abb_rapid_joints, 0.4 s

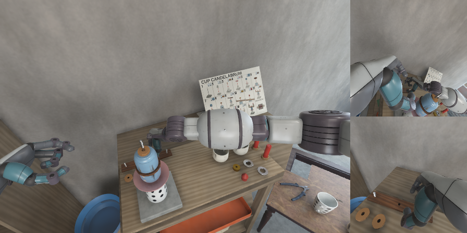R joints 74 24 -72 73 34 -52 80, 899 -17 69, 11 38 -92, 96 -27 0, 32, tips 24 22 136, 24 94 137, 8 55 93. L joints 56 32 -9 75 98 -78 16, 795 251 327, -26 -89 -37, -96 28 0, 36, tips 23 -19 142, 23 -97 143, 8 -54 93. Torso joints 534. Camera 374 142 652, 69 -41 -59, -57 -82 -10
T_ROB_R: MoveAbsJ [74.2,24.4,-71.7,73.4,33.9,-52.4,79.7], vmax, fine, tool0;
T_ROB_R: g_MoveTo 31.9;
T_ROB_R: Set_thumb [23.7,22.1,135.5];
T_ROB_R: Set_index [23.9,94.0,137.0];
T_ROB_R: Set_middle [8.2,54.7,92.9];
T_ROB_L: MoveAbsJ [55.6,32.4,-9.2,74.6,98.4,-77.7,15.7], vmax, fine, tool0;
T_ROB_L: g_MoveTo 36.2;
T_ROB_L: Set_thumb [22.6,-19.2,141.6];
T_ROB_L: Set_index [22.9,-97.4,143.1];
T_ROB_L: Set_middle [8.5,-54.2,92.9];
Set_torso [533.9];

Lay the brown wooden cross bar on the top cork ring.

T_ROB_R: MoveAbsJ [73.5,19.9,-72.5,67.4,32.1,-51.2,78.7], vmax, fine, tool0;
T_ROB_R: g_MoveTo 32.2;
T_ROB_R: Set_thumb [23.7,21.9,135.5];
T_ROB_R: Set_index [23.6,94.1,137.0];
T_ROB_R: Set_middle [8.2,54.7,92.7];
T_ROB_L: MoveAbsJ [55.7,32.4,-9.2,74.7,98.3,-77.7,15.8], vmax, fine, tool0;
T_ROB_L: g_MoveTo 36.5;
T_ROB_L: Set_thumb [22.7,-19.2,141.5];
T_ROB_L: Set_index [22.8,-97.0,142.8];
T_ROB_L: Set_middle [8.5,-54.2,92.4];
